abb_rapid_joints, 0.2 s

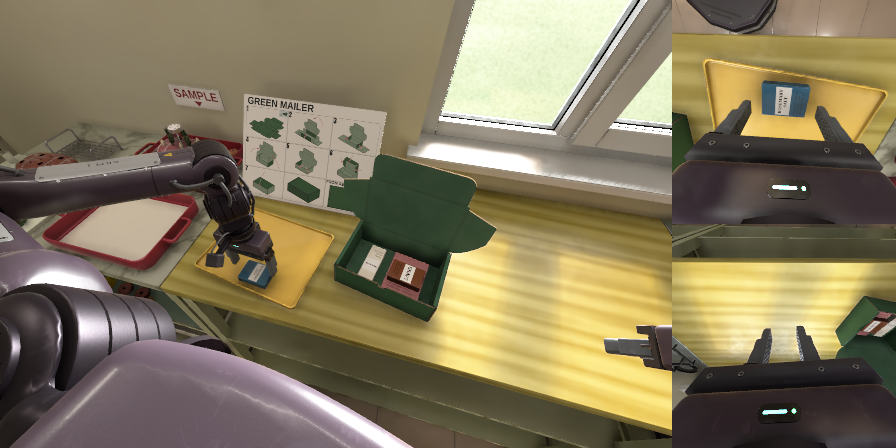R joints 114 77 -103 128 -78 0 122, 440 -271 1059, 32 12 -94, -34 94 0, 35. L joints 112 91 -125 122 -79 -7 131, 331 389 917, 0 0 -100, -19 98 0, 93. Torso joints 765. Base. Head 30 49. Camera 122 39 1474, 57 33 -75, 50 -87 0
T_ROB_R: MoveAbsJ [113.9,77.1,-102.5,128.3,-77.7,0.2,121.7], vmax, fine, tool0;
T_ROB_R: g_MoveTo 35.0;
T_ROB_L: MoveAbsJ [111.5,91.0,-125.0,121.5,-78.5,-7.5,130.6], vmax, fine, tool0;
T_ROB_L: g_MoveTo 93.1;
Set_torso [765.4];
Set_base [0.0,0.0,0.0];
Set_head [29.9,48.8];

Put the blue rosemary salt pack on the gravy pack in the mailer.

T_ROB_L: MoveAbsJ [108.3,89.6,-126.9,119.8,-73.6,-9.1,129.6], vmax, fine, tool0;
Set_base [0.0,-0.1,0.0];
Set_head [29.8,48.8];
